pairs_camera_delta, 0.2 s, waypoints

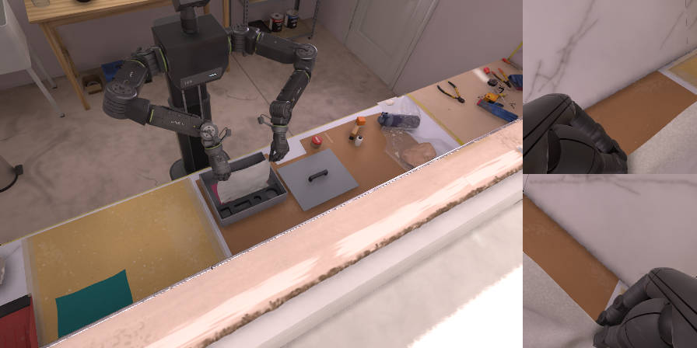R -138 9 1198, -4 55 83, 48 74 -47, 0, tips 12 37 105, 20 43 106, 4 41 106, -11 38 102, -23 40 92. L 40 -61 1261, -37 63 68, -42 -77 48, 0, tips 13 -35 106, 17 -42 105, 4 -39 106, -10 -38 102, -23 -40 92. Base. Camera 1248, 7 -56 -83

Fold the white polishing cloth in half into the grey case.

R: position x=-8 y=-4 z=+17 rotation rx=+0.1 ry=-0.1 rz=+0.0 thumb thumb_x=+1 thumb_y=+14 thumb_z=-5 index index_x=-2 index_y=-9 index_z=-3 middle middle_x=+0 middle_y=-5 middle_z=-3 ring ring_x=+0 ring_y=+0 ring_z=+0 little little_x=+0 little_y=+0 little_z=+0 | L: position x=-8 y=-5 z=+17 grip=+1 thumb thumb_x=+1 thumb_y=-15 thumb_z=-5 index index_x=-1 index_y=+9 index_z=-4 middle middle_x=+0 middle_y=+5 middle_z=-3 ring ring_x=+0 ring_y=-1 ring_z=+0 little little_x=+0 little_y=+0 little_z=+0
